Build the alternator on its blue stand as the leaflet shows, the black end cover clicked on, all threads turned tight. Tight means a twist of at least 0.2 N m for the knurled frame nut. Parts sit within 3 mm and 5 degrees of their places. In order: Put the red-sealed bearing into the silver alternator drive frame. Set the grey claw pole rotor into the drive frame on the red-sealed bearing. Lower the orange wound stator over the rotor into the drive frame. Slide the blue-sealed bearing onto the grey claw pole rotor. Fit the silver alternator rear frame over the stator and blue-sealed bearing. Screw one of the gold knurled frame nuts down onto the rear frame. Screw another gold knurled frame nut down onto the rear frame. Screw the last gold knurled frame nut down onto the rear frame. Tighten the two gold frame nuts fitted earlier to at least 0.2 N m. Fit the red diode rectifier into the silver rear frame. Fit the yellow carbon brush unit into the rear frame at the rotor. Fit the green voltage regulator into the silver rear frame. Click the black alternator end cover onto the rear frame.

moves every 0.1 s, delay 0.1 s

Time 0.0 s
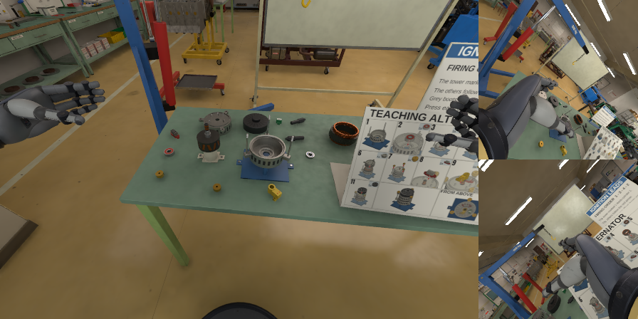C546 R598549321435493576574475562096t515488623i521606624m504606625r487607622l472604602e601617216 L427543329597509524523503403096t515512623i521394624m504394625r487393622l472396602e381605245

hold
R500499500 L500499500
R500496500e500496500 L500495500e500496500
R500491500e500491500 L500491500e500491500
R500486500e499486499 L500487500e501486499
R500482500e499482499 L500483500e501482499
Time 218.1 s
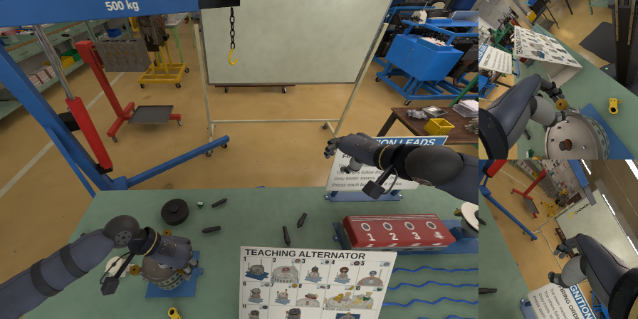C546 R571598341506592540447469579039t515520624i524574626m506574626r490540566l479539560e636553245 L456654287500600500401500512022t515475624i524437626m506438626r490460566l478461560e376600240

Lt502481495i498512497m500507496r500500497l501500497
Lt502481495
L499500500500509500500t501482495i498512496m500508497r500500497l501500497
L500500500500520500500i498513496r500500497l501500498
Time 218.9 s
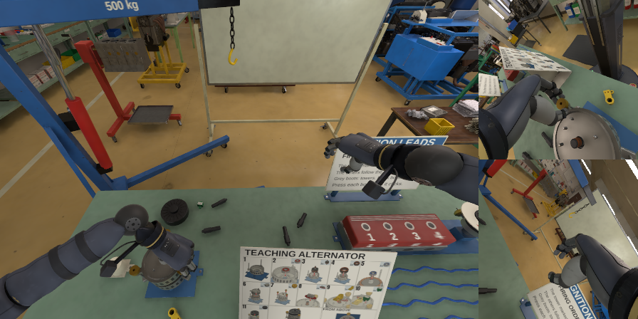C546 R571598341506592540447469579039t515520624i524574626m506574626r490540566l479539560e636553245 L456654287500600500411500545018t518472624i525437627m506441625r490460560l479461555e379602247

L499499498500530500500i496519493l500499498
L499499498500530501500t496477492r500499498l500499498
L499499499500522501500
hold
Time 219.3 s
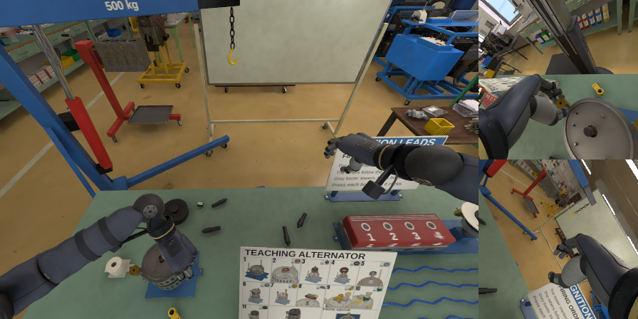C546 R571598341506592540447469579039t515520624i524574626m506574626r490540566l479539560e636553245 L456654287500600500438500578017t521471624i524437627m505442624r490459557l479459552e385605258

L498499499500503500500t491476491r499499499l500499499
Lt489476491
hold
L499500500500500500500t488476491r500498499
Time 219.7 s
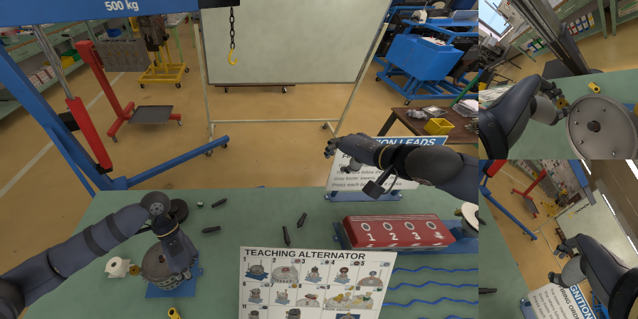C546 R571598341506592540447469579039t515520624i524574626m506574626r490540566l479539560e636553245 L457655287500600500445500583016t522471624i524437627m505442624r490458556l478458551e387605260

hold
hold
hold
Lt504482494i496520493m501504498
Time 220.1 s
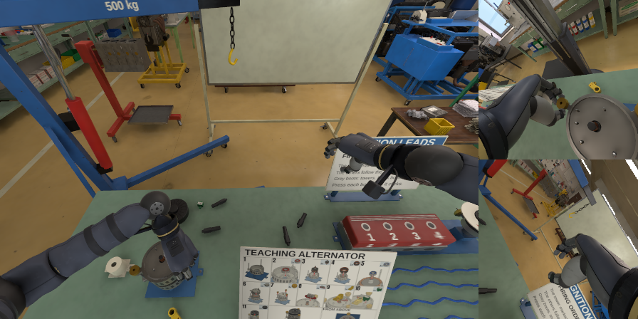C546 R571598341506592540447469579039t515520624i524574626m506574626r490540566l479539560e636553245 L457655287500600500444500583012t508468623i525437626m505444623r490457555l478458551e387605260

Lt512484495i497517494m500505497
hold
L496500500i497516494
Lt511492498i497510496m500499500r500501502l500501501
Lt510506502i499498498m501489502r500501504l500501503
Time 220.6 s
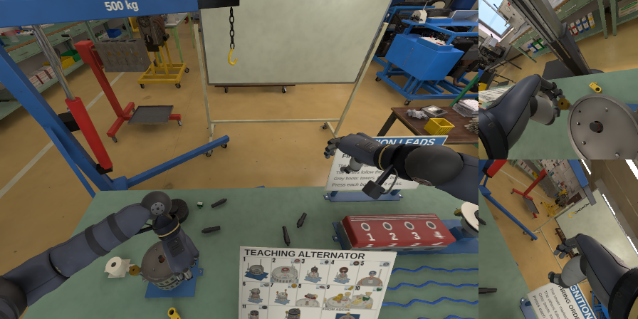C546 R570598341506592540447469579039t515520624i524574626m506574626r490540566l479539560e636553245 L457655287500600500445500583004t505462621i525439626m506446622r490457555l478458551e387605260

Lt508516503i500489499m501482503r500504507l501503506
Lt509518504i500488500m500483503r500502505l501501505
Lt510515502i499490500
Lt504506501i499496500r500500502l500500502
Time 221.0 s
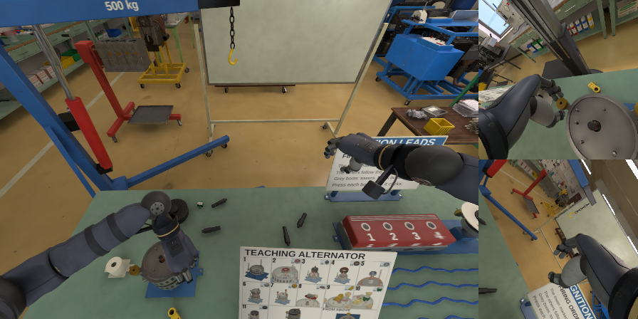C546 R571598341506592540447469579039t515520624i524574626m506574626r490540566l479539560e636553245 L457655287500600500445500584025t510473623i524432625m506432624r490460561l478461555e387605260

Lt501501500i499500500m500499500r500500502l500501502
L501499500t499498500i500501500r500500502l500500502
L499494500r500500502
L498488500
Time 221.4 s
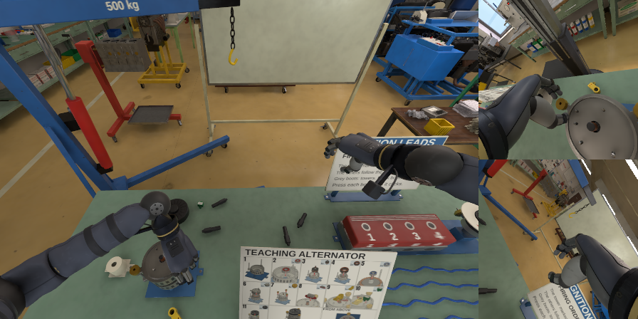C546 R571598341506592540447469579039t515520624i524574626m506574626r490540566l479539560e636553245 L457654287500600500445500583040t516481625i523426625m506426625r490460564l478461559e387605260

L498482500r500500501l501500501
L500479500
L500485500
hold
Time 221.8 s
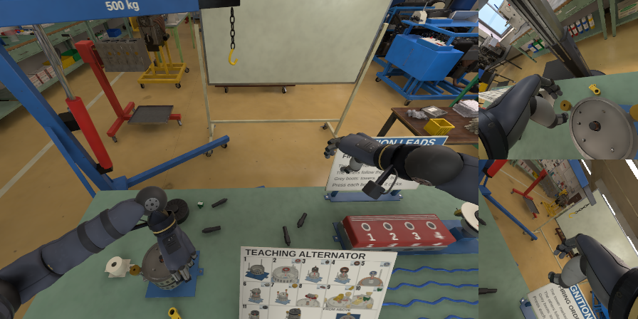C546 R571598341506592540447469579039t515520624i524574626m506574626r490540566l479539560e636553245 L456648287500600500445500583039t515480625i523426625m506426625r490460566l479461560e386603261

L500499500
hold
hold
hold
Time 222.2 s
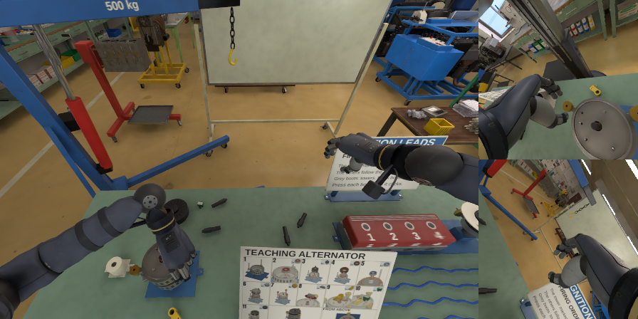C546 R571598341506592540447469579039t515520624i524574626m506574626r490540566l479539560e636553245 L456646287500600500445500583039t515480625i523426625m506426625r490460566l479461560e385603261

L497500505500496500500t500501500
L494500510500491500500
L490500514500487500500
L488500516500484500500
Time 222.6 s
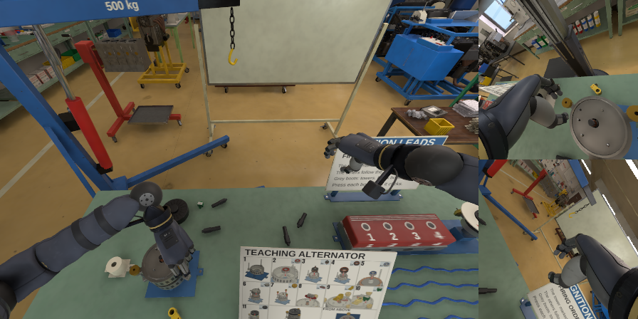C546 R571598341506592540447469579039t515520624i524574626m506574626r490540566l479539560e636553245 L454646290500600500438500578040t515481625i523426625m506426625r490460566l479461560e384602260

L487500518500482500500
L487500519500482500500
L487500519500482500500
L487500519500482500500
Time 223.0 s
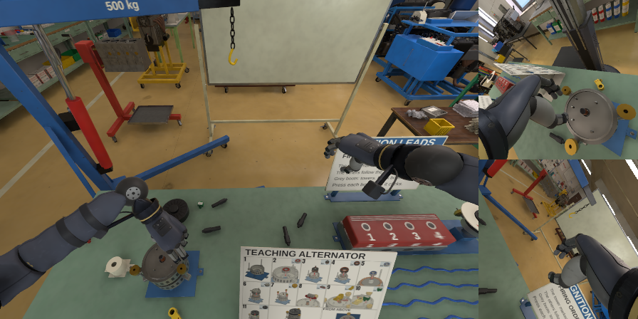C546 R571598341506592540447469579039t515520624i524574626m506574626r490540566l479539560e636553245 L449646298500600500420500560040t515481625i523426625m506426625r490460566l479461560e381600257

L487500519501482500500
L487500518501482500500
L487500518500482500500
L487500519500482500500
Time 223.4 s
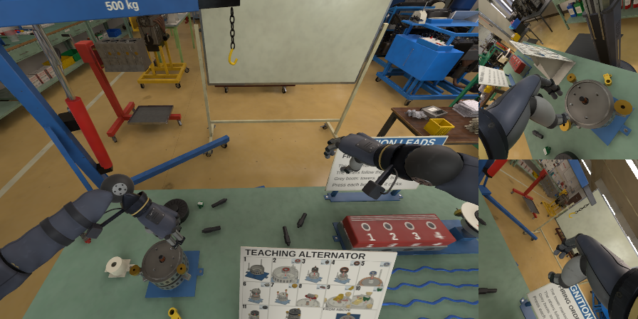C546 R571598341506592540447469579039t515520624i524574626m506574626r490540566l479539560e636553245 L444646305500600500407500536040t515481625i523426625m506426625r490460566l479461560e378597254

L488500518500483500500
L490501515500485501500
L493506510500490501500
L496511506501495500500
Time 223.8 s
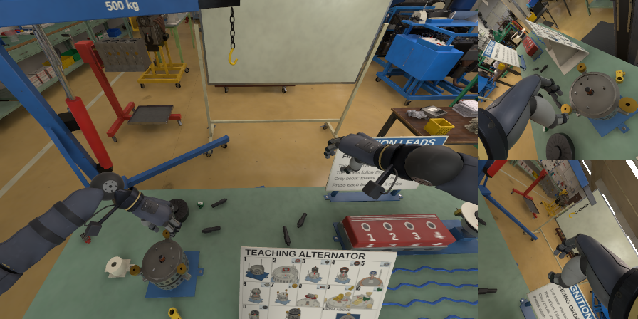C546 R571598341506592540447469579039t515520624i524574626m506574626r490540566l479539560e636553245 L439647313499600499401499514040t515481625i523426625m506426625r490460566l479461560e377596252

L499514502
L500514500
L500513499500500500500
L500511500
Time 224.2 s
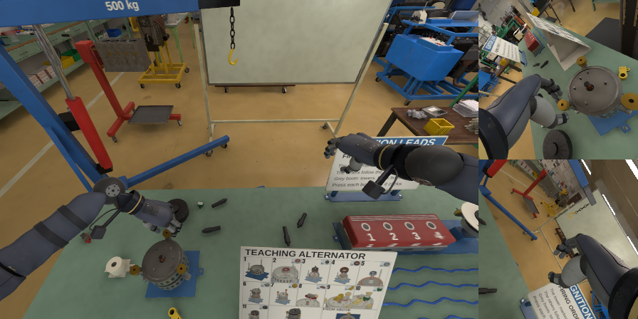C546 R571598341506592540447469579039t515520624i524574626m506574626r490540566l479539560e636553245 L438652313500600500401500511040t515481625i523426625m506426625r490460566l479461560e377598252

L500506500
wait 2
L500500500
hold
L505500500t500499500
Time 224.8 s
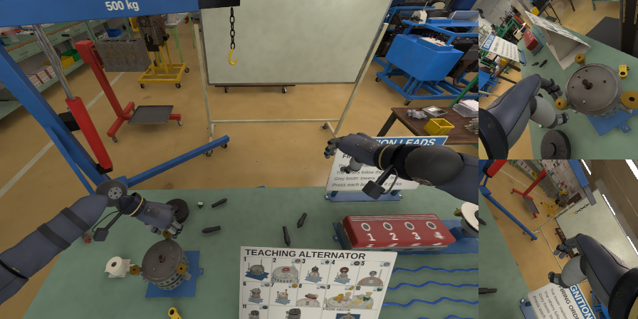C546 R571598341506592540447469579039t515520624i524574626m506574626r490540566l479539560e636553245 L438655313500600500401500511040t515481625i523426625m506426625r490460566l479461560e378599251

L513499499
L515499500
L509500502
L506500504t499494499
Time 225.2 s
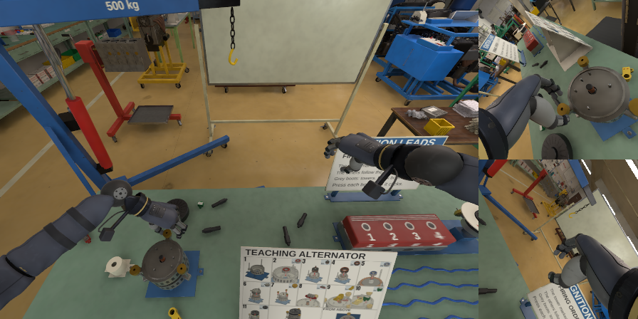C546 R571598341506592540447469579039t515520624i524574626m506574626r490540566l479539560e637553245 L442654314499600500401499511045t516487625i523426625m506426625r490460566l479461560e380600252

L506500504t498491499
L507500504t498490499
L507500503t499488499
L508499501t500486499
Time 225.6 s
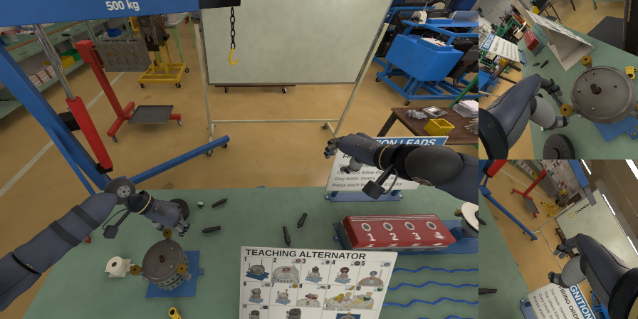C546 R571598341506592540447469579039t515520624i524574626m506574626r490540566l479539560e637553245 L444655315499600500401499511046t513487625i523426625m506426625r490460566l479461560e381601254

L508499499t502486499
L508500497t504486498
L507500495t506488498
L506500494t508491499
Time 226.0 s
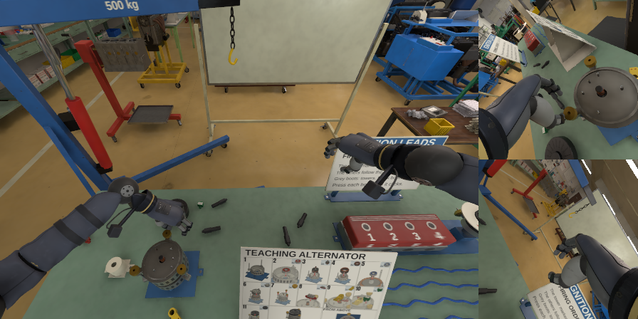C546 R571598341506592540447469579039t515520624i524574626m506574626r490540566l479539560e636553245 L446654316500600500401500511038t510479624i523426625m506426625r490460566l479461560e382602255

L504500493t508496500
L502500493t508500501
L500501492t507503501
L498501493t506506501
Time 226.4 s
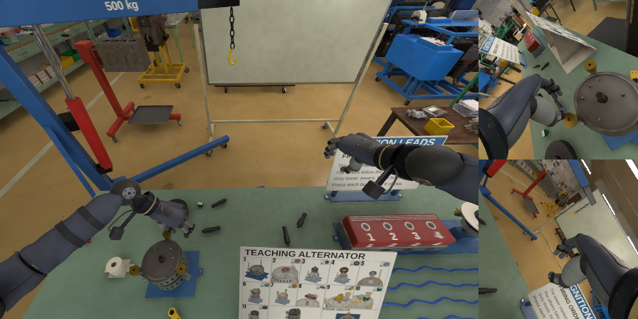C546 R571598341506592540447469579039t515520624i524574626m506574626r490540566l479539560e636553245 L448654314500600500401500511029t515470623i523426625m506426625r490460566l479461560e382602254

L497501493t504508501
L496502494t503510502
L494502494t502512502
L492502495t501513502
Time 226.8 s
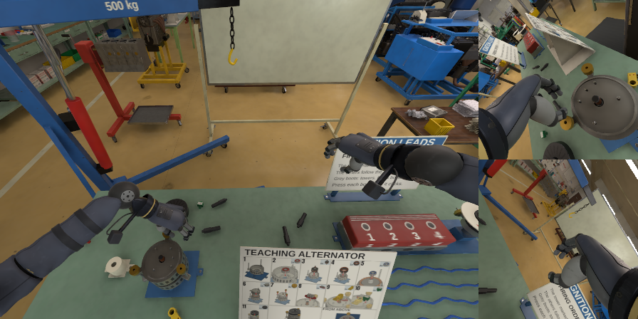C546 R571598341506592540447469579039t515520624i524574626m506574626r490540566l479539560e636553245 L448654312500600500401500511030t518471623i523426625m506426625r490460566l479461560e381602253

L491502497t500515502
L490502499t499516502
L489502500t498518502
L488503502t497520502
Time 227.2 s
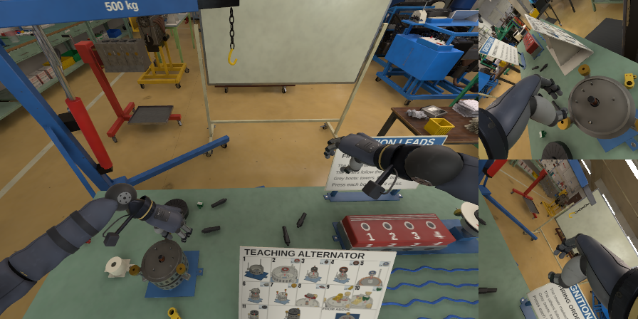C546 R570598341505592540447469579039t515520624i524574626m506574626r490540566l479539560e636553245 L446654310500600500401500511030t520472623i523426625m506426625r490460566l479461560e379601252

L489503504t494520501
L489503506t492521501
L489503508t491523501
L488503510t489525501
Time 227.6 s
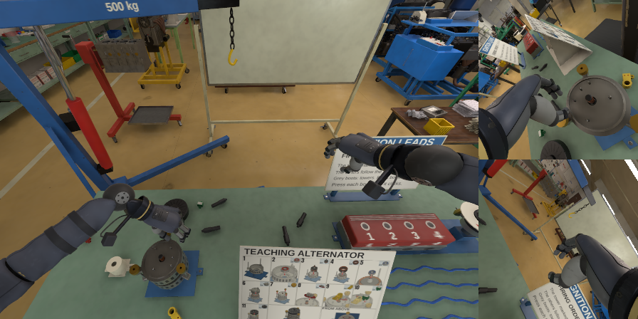C546 R570598341505592540447469579039t515520624i524574626m506574626r490540566l479539560e635553246 L445654311500600499401500511031t522472623i523426625m506426625r490460566l479461560e378600252

L488503511t487527500
L484503512t485529500
L476503512t483532500
L473502512t481535500
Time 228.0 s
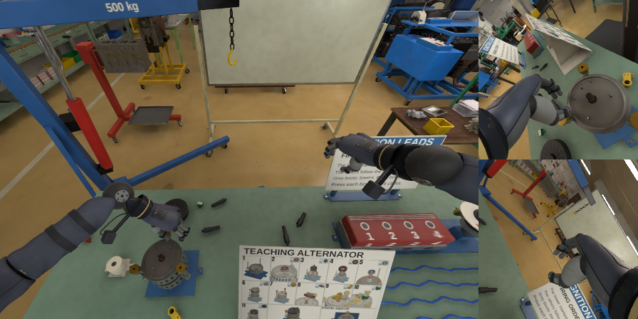C546 R570598342505591540447469579039t515520624i524574626m506574626r490540566l479539560e635554247 L444654312501600499401501511027t525469622i523426625m506426625r490460566l479461560e378601253

L477503511t479540500
Lt480525497
Lt503488501
Lt509480502
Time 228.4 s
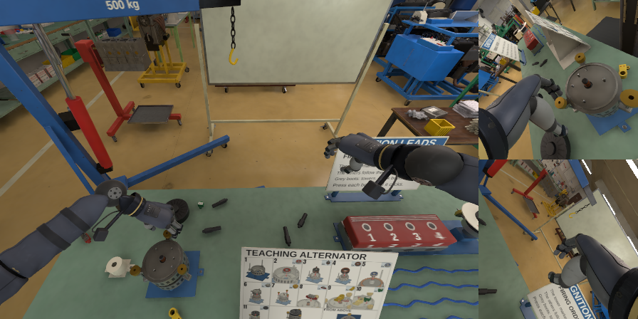C546 R571598341506592539447469579039t515520624i524574626m506574626r490540566l479539560e638553244 L439655313500600500401500511063t504504622i523426625m506426625r490460566l479461560e379599250

L503498498t510480501
Lt505489500
hold
Li500504500m500504500
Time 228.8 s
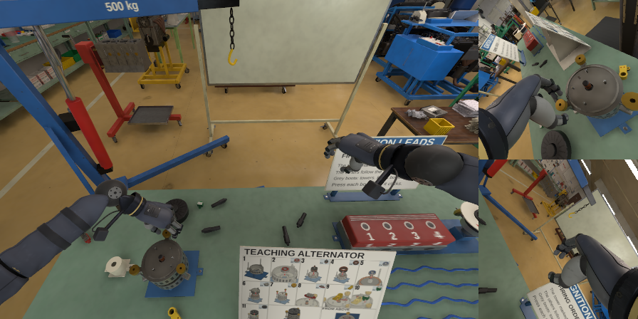C546 R570598341506592540447469579039t515520624i524574626m506574626r490540566l479539560e636553246 L438654314500600500401500511040t514482624i523426625m506426625r490460566l479461560e377599252

Lt500496500m500505500
Lt500495500i500505500m500505500
Lt500495500i500505500m500505500
Lt500495500i500505500m500505500
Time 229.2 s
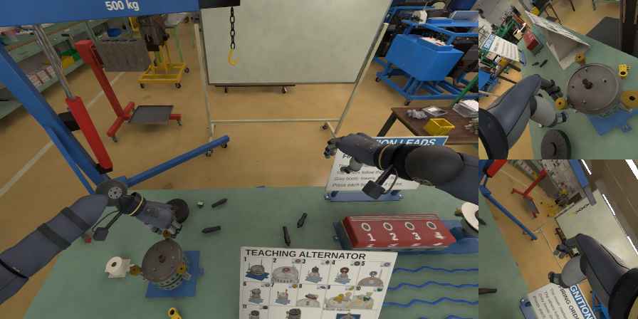C546 R571598341506592540447469579039t515520624i524574626m506574626r490540566l479539560e636553245 L438654314500600500401500511031t515477625i523431625m506431625r490460566l479461560e378599251

L500500500t500495500i500505500m500505500
Lt500495500i500505500m500505500
Lt500495500i500505500m500505500
Lt500496499i500502499m500502499
